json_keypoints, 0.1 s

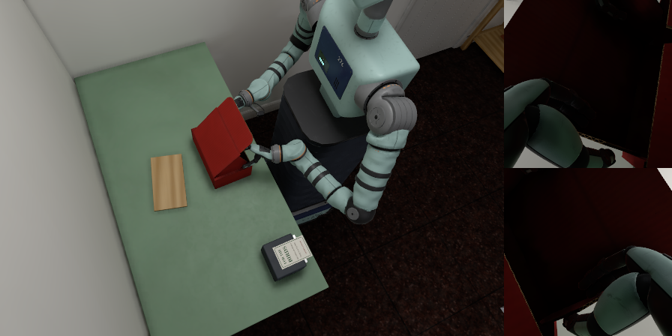R 403 -113 123, 83 3 -56, 50 41 76, 29, tips 13 18 104, 18 60 105, 4 60 105. L 387 81 128, 80 7 -59, -51 59 -62, 38, tips 13 -14 104, 18 -65 105, 4 -65 105. Base. Camera 607 571 1225, -21 -37 -91, -93 36 7
{"right": {"points": [304.1, -116.8, 190.7, 390.8, -122.8, 104.5, 415.5, -102.7, 141.8], "thumb": [12.7, 18.3, 103.9], "index": [17.8, 60.5, 105.1], "middle": [4.0, 59.5, 104.9]}, "left": {"points": [290.4, 73.0, 199.1, 371.9, 98.3, 109.9, 401.5, 64.1, 146.1], "thumb": [12.6, -14.2, 104.3], "index": [17.8, -64.5, 105.4], "middle": [3.7, -64.7, 105.3]}, "base": [0.0, 0.0, 0.000]}

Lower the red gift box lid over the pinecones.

{"right": {"points": [304.1, -116.9, 190.4, 391.2, -122.5, 104.7, 415.1, -103.1, 140.9], "thumb": [15.4, 18.8, 103.9], "index": [17.9, 60.8, 105.2], "middle": [3.9, 56.7, 104.1]}, "left": {"points": [285.2, 74.6, 205.4, 366.8, 101.2, 116.5, 395.3, 63.0, 150.5], "thumb": [13.0, -14.0, 104.3], "index": [17.8, -64.9, 105.4], "middle": [3.8, -65.2, 105.2]}, "base": [0.0, -0.1, 0.000]}
